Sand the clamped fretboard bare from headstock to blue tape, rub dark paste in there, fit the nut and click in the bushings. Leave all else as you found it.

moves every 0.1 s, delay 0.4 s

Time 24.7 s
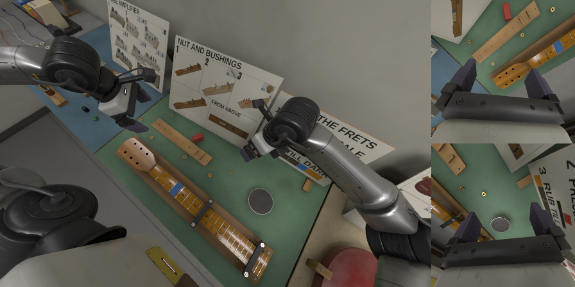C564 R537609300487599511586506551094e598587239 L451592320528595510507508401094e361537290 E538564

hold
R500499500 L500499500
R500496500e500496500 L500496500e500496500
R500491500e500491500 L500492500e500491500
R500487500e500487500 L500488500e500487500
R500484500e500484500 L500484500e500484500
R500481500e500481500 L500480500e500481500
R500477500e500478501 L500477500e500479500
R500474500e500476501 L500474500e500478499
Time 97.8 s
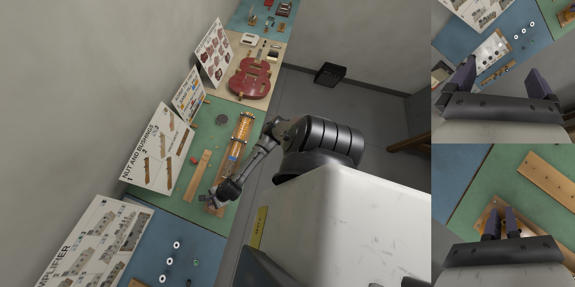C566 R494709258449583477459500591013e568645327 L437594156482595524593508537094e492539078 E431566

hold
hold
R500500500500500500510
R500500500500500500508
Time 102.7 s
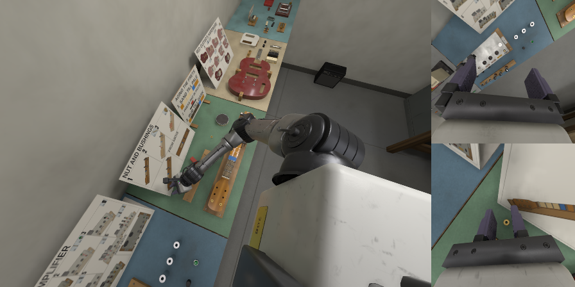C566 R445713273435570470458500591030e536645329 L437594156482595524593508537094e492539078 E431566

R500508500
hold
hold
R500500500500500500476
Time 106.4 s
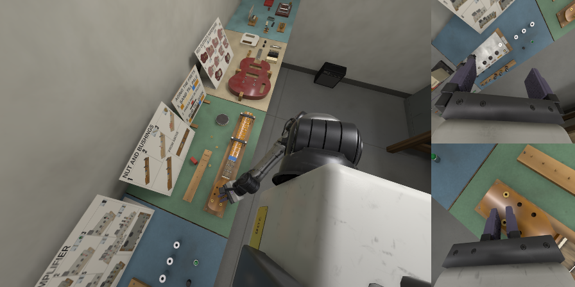C566 R508707262435570470458500591014e590637327 L437594156482595524593508537094e492539078 E431566

R499503500
R500503500
R500503500
R500504500
R500504500
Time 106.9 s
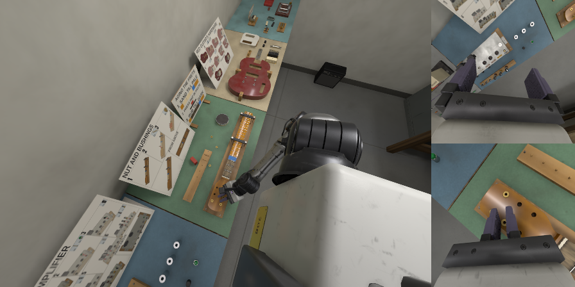C566 R508707262435570470458500591014e590637327 L437594156482595524593508537094e492539078 E431566

hold
hold
hold
R500500500500500500510
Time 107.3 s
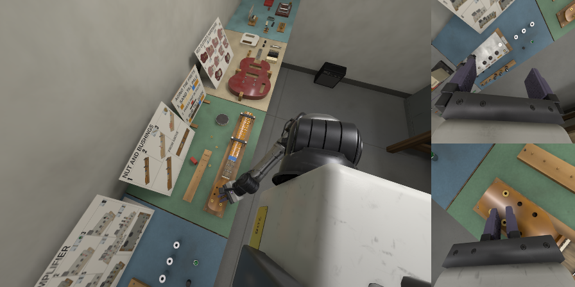C566 R508709262435569470458500591014e590638326 L437594156482595524593508537094e492539078 E431566

R500500500500500500507
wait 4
R500498500
R500495500
R500495500500500500479
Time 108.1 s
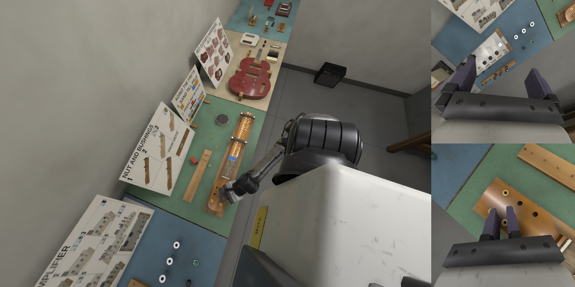C566 R508709262435570470458500591021e590638326 L437594156482595524593508537094e492539078 E431566

R500496500
hold
R500499500
R500501500
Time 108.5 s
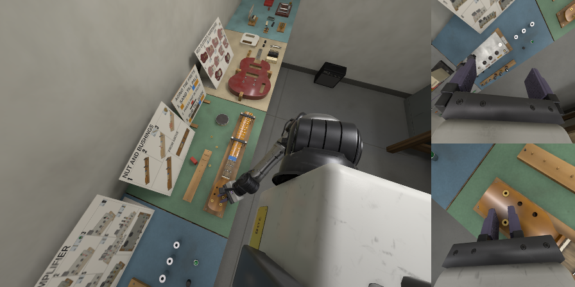C566 R508708262435570470458500591021e590637326 L437594156482595524593508537094e492539078 E431566

R500503500
R500505500
R501507500
R502508501
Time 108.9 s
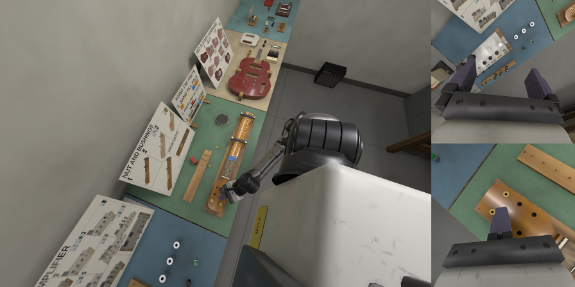C566 R508707262435570470458500591000e590637327 L437594156482595524593508537094e492539078 E431566

R503510501
R504512501
R504513501501501499500
R504513501
